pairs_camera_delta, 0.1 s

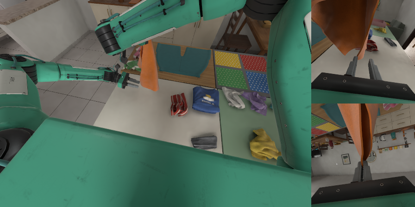R -44 -320 459, 44 -60 67, -89 -39 24, 3. L -128 -134 728, 94 27 18, -14 84 -53, 30. Base. Head 12 58. Camera 1501, 0 -53 -85

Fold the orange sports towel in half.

R: position x=+0 y=+0 z=+0 rotation rx=+0.0 ry=+0.0 rz=-0.1 grip=-3 | base forward=+0 left=+0 turn_left=+0.0
